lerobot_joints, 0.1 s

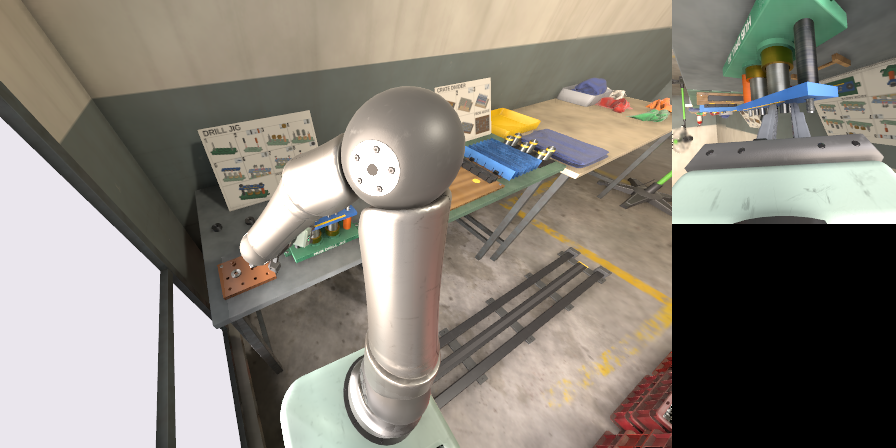R joints 12 13 43 136 -89 64 -40, 475 25 119, 63 -60 -50, 69 72 0, 18. Torso joints 407. Base. Head -22 46. Camera 7 120 599, 64 -26 -72, -37 -93 0
{"j1.pos": 12.0, "j2.pos": 12.8, "j3.pos": 43.5, "j4.pos": 135.9, "j5.pos": -88.8, "j6.pos": 64.5, "j7.pos": -40.1, "grip.pos": 17, "t1.pos": 406.6, "forward.pos": 0.0, "left.pos": 0.0, "turn_left.pos": 0.0, "pan.pos": -21.8, "tilt.pos": 46.0}

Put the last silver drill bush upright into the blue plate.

{"j1.pos": 12.2, "j2.pos": 11.8, "j3.pos": 43.6, "j4.pos": 135.7, "j5.pos": -88.0, "j6.pos": 63.9, "j7.pos": -41.1, "grip.pos": 23, "t1.pos": 406.7, "forward.pos": 0.1, "left.pos": -0.1, "turn_left.pos": 0.0, "pan.pos": -21.7, "tilt.pos": 46.0}
